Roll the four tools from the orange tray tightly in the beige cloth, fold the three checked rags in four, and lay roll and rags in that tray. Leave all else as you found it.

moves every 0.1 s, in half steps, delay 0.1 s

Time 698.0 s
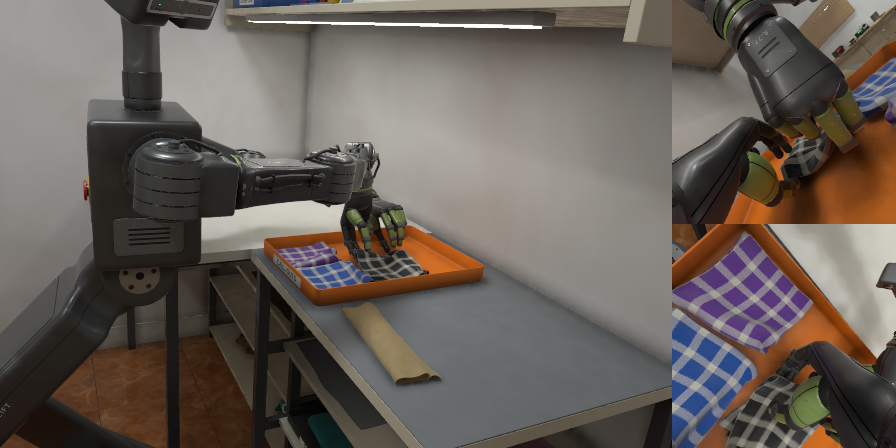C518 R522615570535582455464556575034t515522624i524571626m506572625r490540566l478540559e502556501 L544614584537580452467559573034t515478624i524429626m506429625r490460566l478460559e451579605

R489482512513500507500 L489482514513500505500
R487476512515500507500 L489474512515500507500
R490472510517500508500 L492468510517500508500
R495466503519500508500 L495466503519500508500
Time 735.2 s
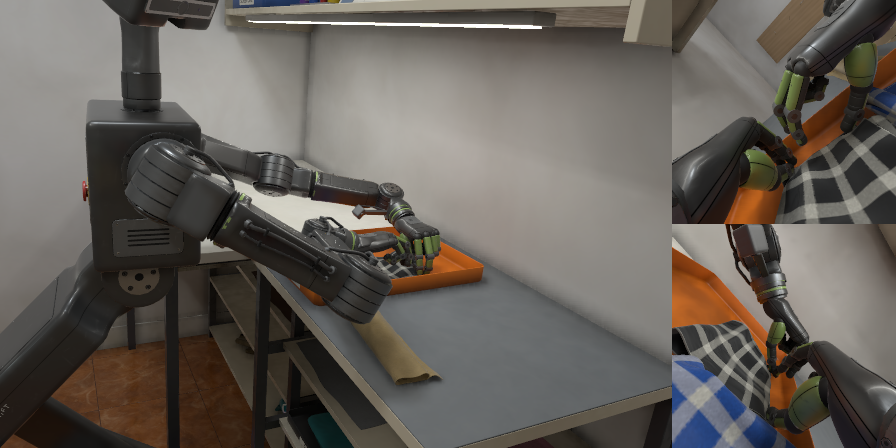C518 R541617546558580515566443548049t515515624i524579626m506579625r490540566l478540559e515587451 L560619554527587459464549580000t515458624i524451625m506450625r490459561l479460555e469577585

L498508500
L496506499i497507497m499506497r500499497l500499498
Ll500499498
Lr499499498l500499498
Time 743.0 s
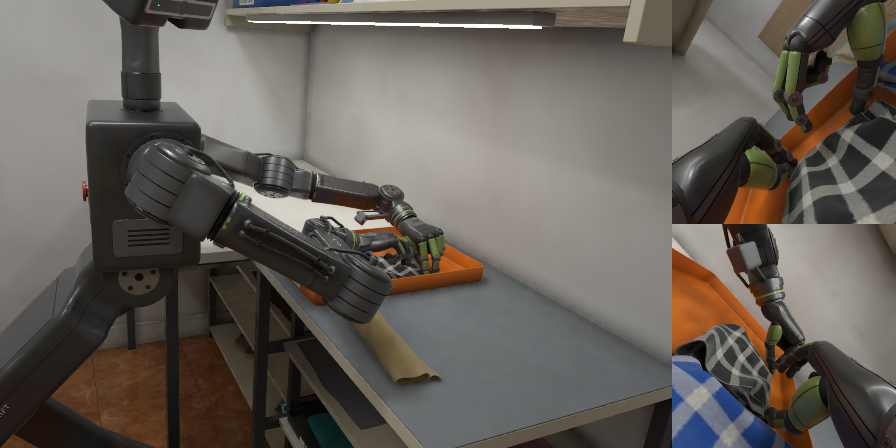C518 R541617546558580515566443548051t516513624i524579626m506579625r490540566l478540559e515587451 L565620556536586464464548580000t515457624i524453625m506450625r490457556l478458551e470577584

R499458494500500502500t499501500 L489460504502500500500t500521501i500477500r500502508l501502506
R499458487501502504500t499504500 L481460510t500515500i499485499m500484501
R499458475500502508500t499505500 L469456522505500503500i499493499l500501502
R499460465499504514500 L456454533509500504500l500500502
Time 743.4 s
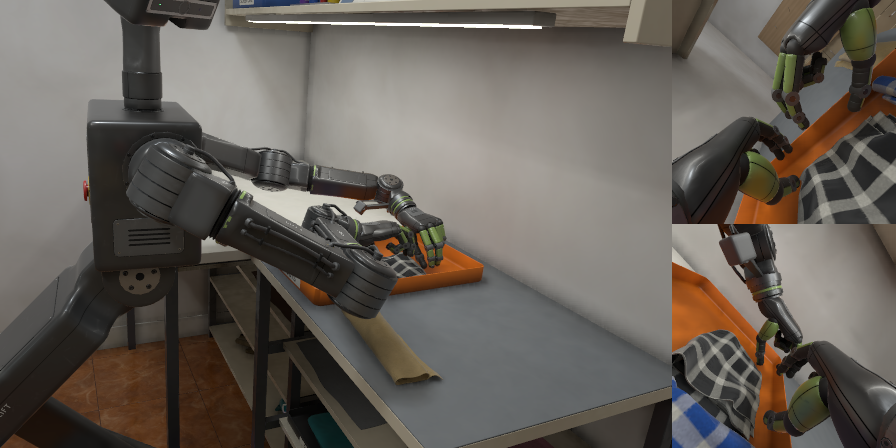C518 R541609544557581515568444548054t516511624i524579626m506579625r490540566l478540559e517584450 L563613557535587465464547580033t515477625i524428626m507431625r490460565l479461558e467575590

R500462455498504518500e513470466 L446452542511500504500r500500501
R498462451498504520500 L441454545511500506500
R498464451498506520500 L443454545511500506500e454464553
R499468457498506518500 L448458540511500506500
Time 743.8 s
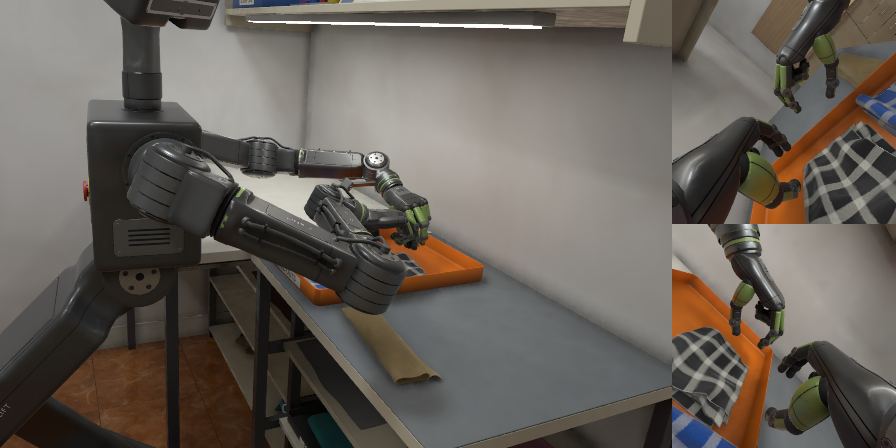C518 R541602535547588512575453547050t515514624i524579626m506579625r490540566l478540559e519579443 L553603566532590472462540584040t515481624i524426625m507426626r490460566l479461560e456570604

R499476467499504514500 L461468530509500504500
R499482477500502510500 L473480519505500503500
R499490487 L488490508
hold
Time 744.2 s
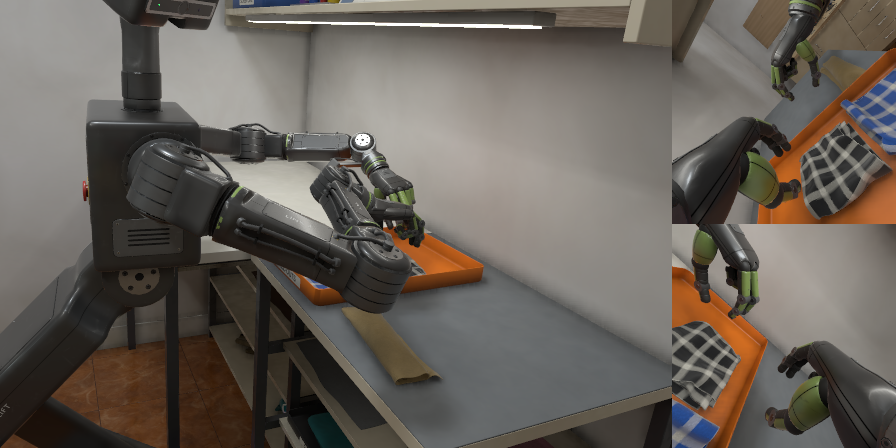C518 R541597528537592510581462545050t515514624i524579626m506579625r490540566l478540559e520575437 L544597573530593478461533586040t515481624i524426625m507426626r490460566l479461560e449564611

hold
hold
hold
hold
R498500489500500502500t500488500i500512500m500512500 L487492503502498500500
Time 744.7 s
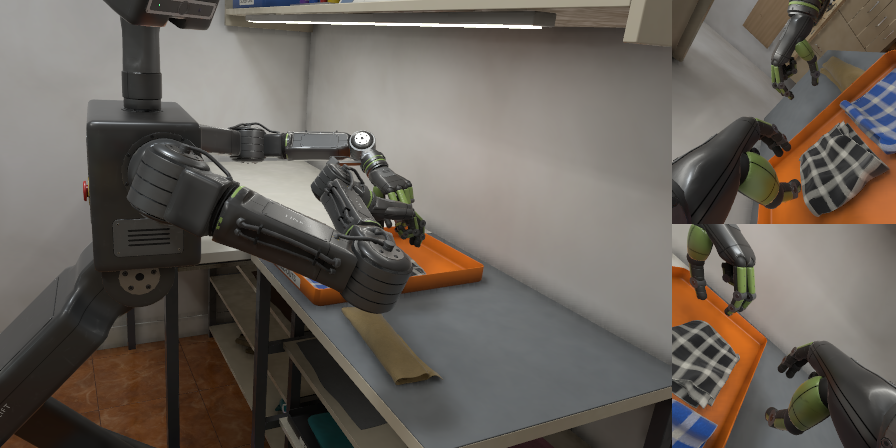C518 R541597528537592510581463545050t515514624i524579626m506579625r490540566l478540559e520575437 L544597574529593478461533586040t515481624i524426625m507426626r490460566l479461560e449564611

R495500476499500504500t500479500i500518500m500521500 L474488507503492503500
R490500459500502508500 L454480515503484505500
R487502446499502512500i500511500 L437474519503478507500
R487504436499502514500i500505500 L425470525504474509500
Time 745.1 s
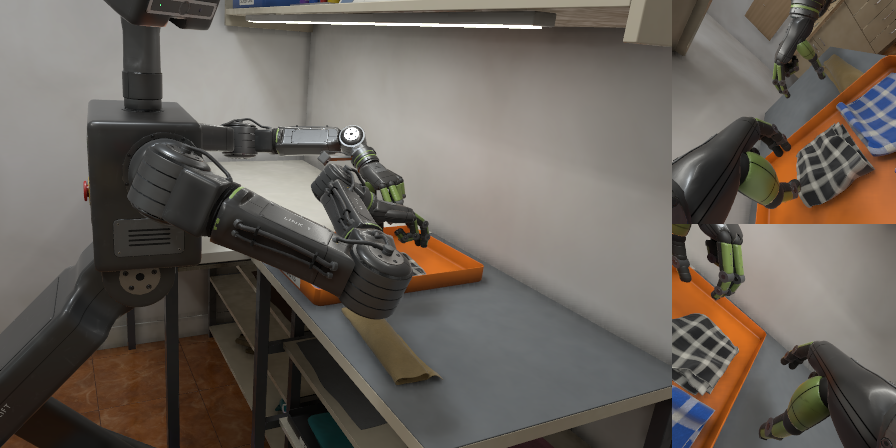C518 R540597522533594510583466545088t515494625i524596626m506599625r490540566l478540559e519575433 L537594576528594482453530583040t515481624i524426625m507426626r490460566l479461560e443563616

R486504432499504516500 L423468526504472509500e418460538
R487504430499504516500 L423468526504470509500
R487504430499504516500i500500499e480482432 L421468526504470509500
R488506434499502514500 L419472523502472509500
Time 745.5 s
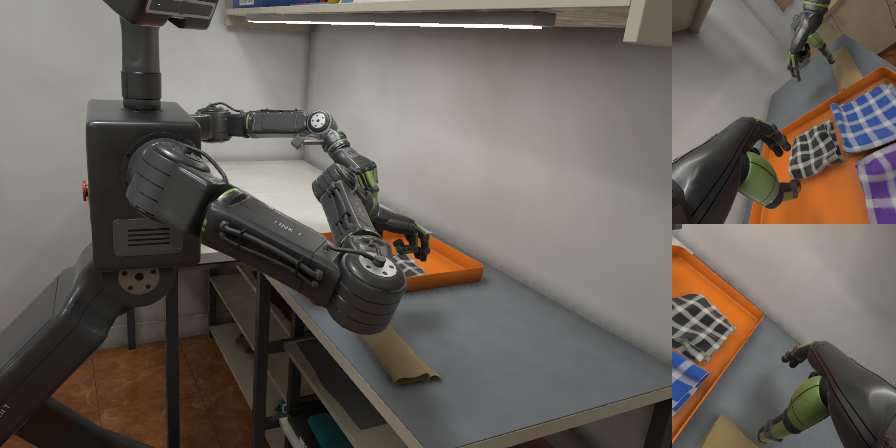C518 R536599507522597508587476543092t515493624i524600626m506600625r490540566l478540559e516574419 L520588582525596491434524572040t515481624i524426625m507426626r490460566l479461560e425555624

R488506442499502514500 L420474521502472509500
R488512450497502512500i500501500 L418480519502470509500
R488514459496500511500 L414484518501470506500
R488514463496500511500 L413486516501470504500
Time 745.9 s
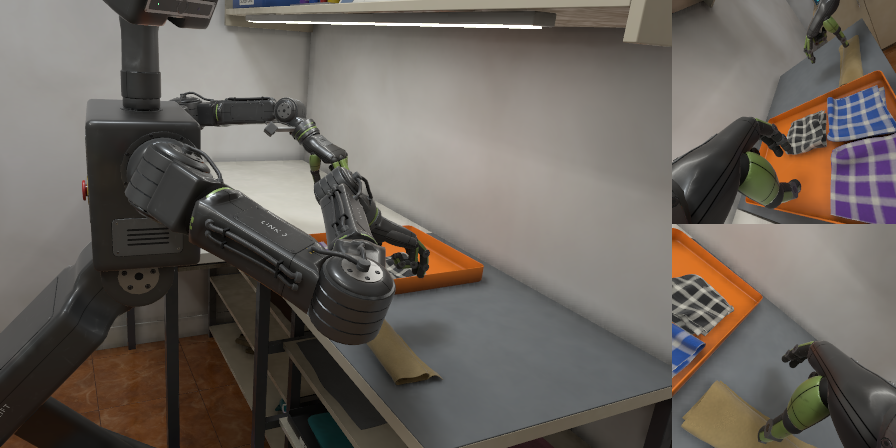C518 R534601495513599507589485542092t515493624i524601625m506600625r490540566l478540559e511571406 L503583587521598498419519556040t515481624i524426625m507426626r490460566l479461560e406550627

R489514465496500509500 L413486514502470502500
R490516463496500509500 L413486514502470502500
R490516463496500509500 L415488514501470504500
R491514465496500507500 L419490513501472504500
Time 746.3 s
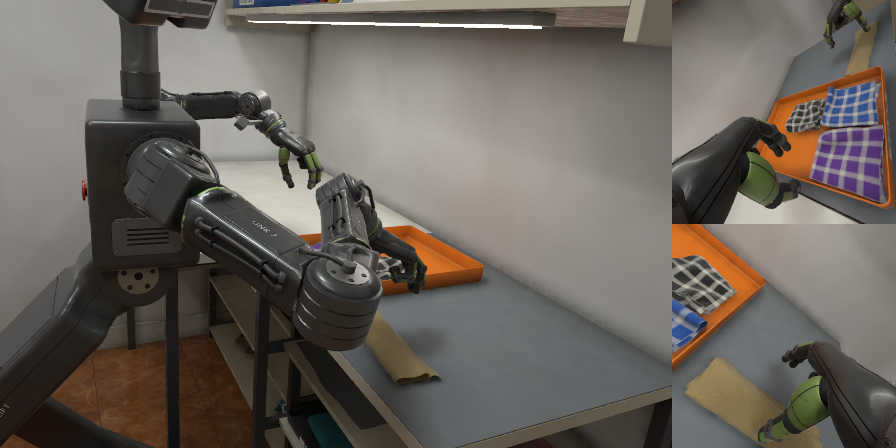C518 R531605487505600503590494543092t515493624i524601625m506600625r490540566l478540559e506569398 L481580591519598504407517534040t515481624i524426625m507426626r490460566l479461560e380549623

R492512470496500507500 L426490513501474504500
R493510478496500507500 L445490509501480504500
R495506485 L464494505502488502500
L485498503
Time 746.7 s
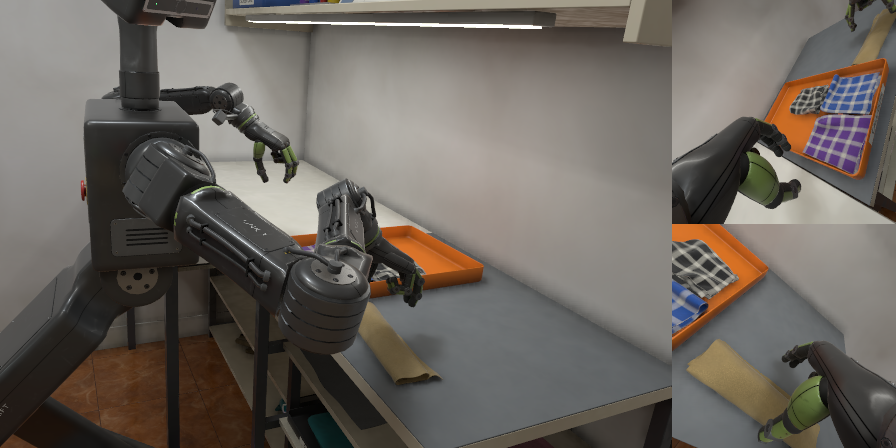C518 R529607482501600501590499543092t515493624i524601625m506600625r490540566l478540559e503568394 L469579593516598507403515520040t515481624i524426625m507426626r490460566l479461560e369548618

hold
L502498500
L500498500
L500498500500498500500
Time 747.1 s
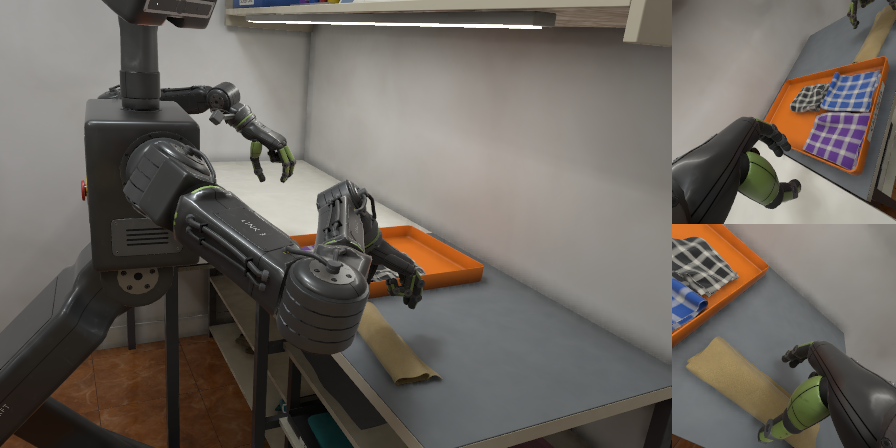C518 R529607482501600501590499543092t515493624i524601625m506600625r490540566l478540559e503567393 L468579594516598507403514519040t515481624i524426625m507426626r490460566l479461560e366548617

hold
R500500498
hold
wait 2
R502512500500504500500
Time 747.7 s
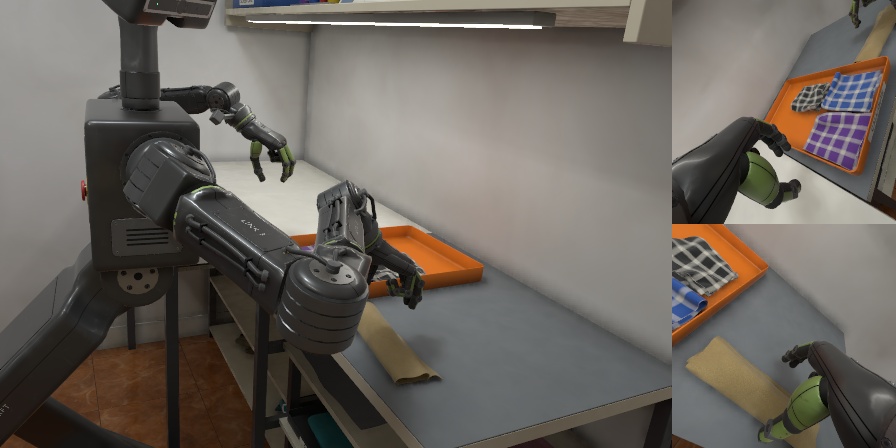C518 R529607481501600501590499543092t515493624i524601625m506600625r490540566l478540559e502567393 L468579594516598507403514518040t515481624i524426625m507426626r490460566l479461560e366548617

R502526500500508500500
R502540500500512500500
R500550498500514500500
R500546498500512500500
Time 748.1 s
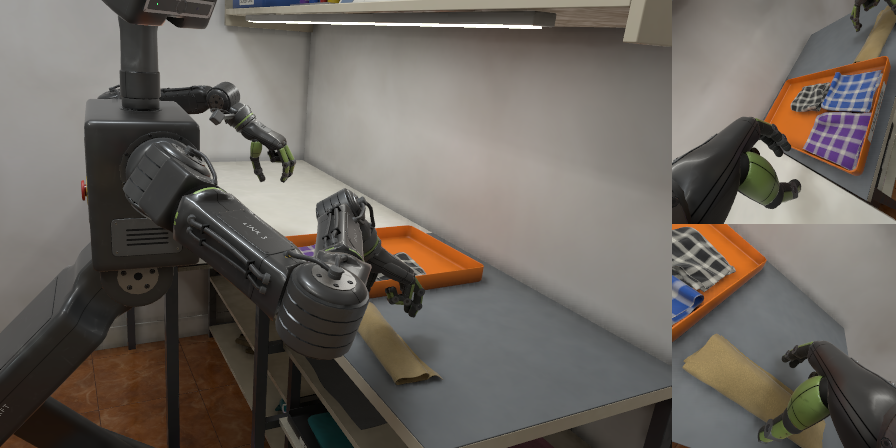C518 R530613482500600501592499538092t515493624i524601625m506600625r490540566l478540559e503570394 L468579594516598507403514518040t515481624i524426625m507426626r490460566l479461560e366548617

R502534500
R500524500500502500500
R500516498
R500508498
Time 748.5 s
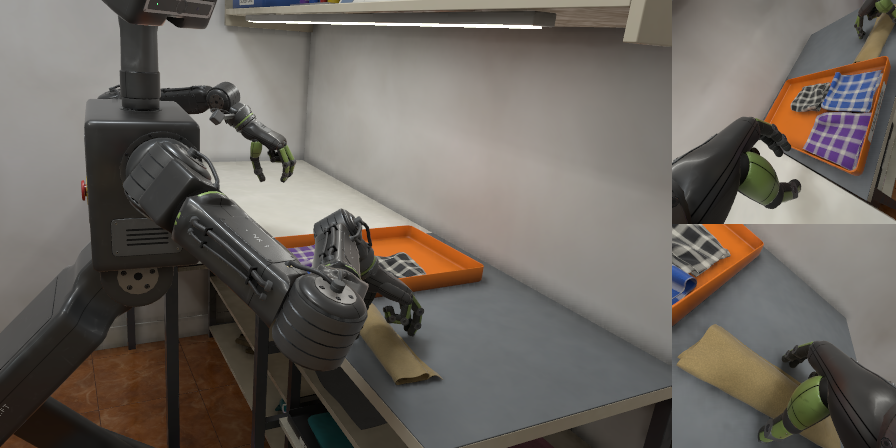C518 R530621482500600500594500533092t515493624i524601625m506600625r490540566l478540559e502574396 L468579594516598507403514518040t515481624i524426625m507426626r490460566l479461560e366548617

R500506500
hold
hold
hold
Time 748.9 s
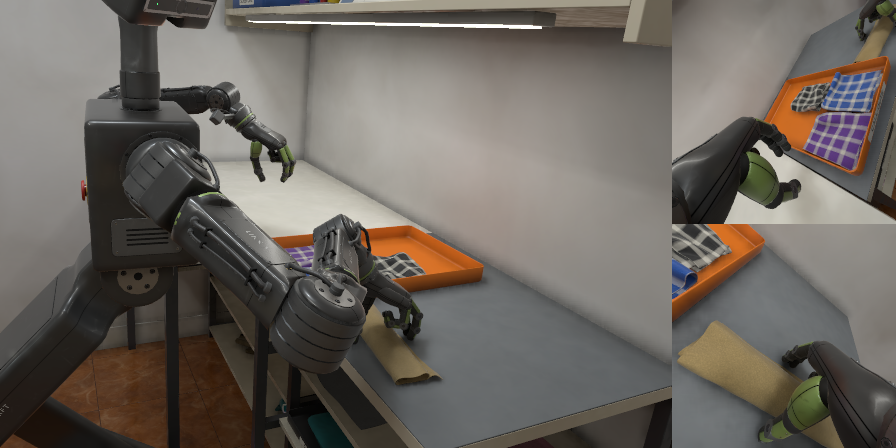C518 R530623482500600501594500533092t515493624i524601625m506600625r490540566l478540559e502575396 L468579594516598507403514518040t515481624i524426625m507426626r490460566l479461560e366548617

Rt500505500i500495500m500495500
hold
Rt500505500i500496500m500495500
Rt500504500i500496500m500495500
Rt500505500i500495500m500495500
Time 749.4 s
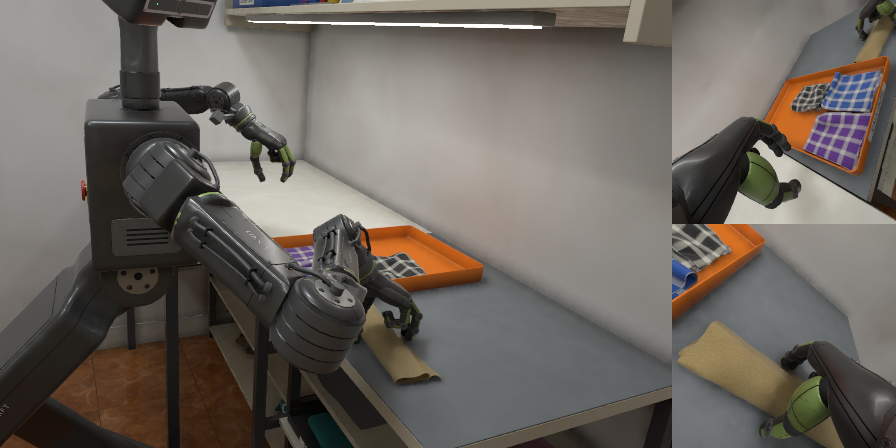C518 R530623482500600501594500533082t515498624i524595625m506595625r490540566l478540559e502575396 L468579594516598507403514518040t515481624i524426625m507426626r490460566l479461560e366548617

Rt500505500m500495500
Rt500505500i500496500m500495500
Rt500504500i500495500m500495500
Rt500504500m500495500
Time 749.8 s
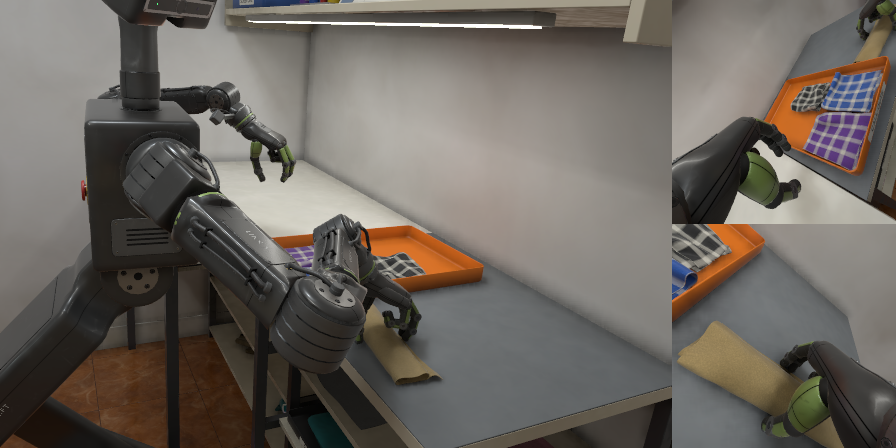C518 R530622482500600501594500533070t515504624i524590625m506589625r490540566l478540559e502575396 L468579594516598507403514518040t515481624i524426625m507426626r490460566l479461560e366548617

Rt500504500i500495500m500495500
Rt500504500i500495500m500495500
Rt500504500i500495500m500495500
Rt500504500i500495500m500495500
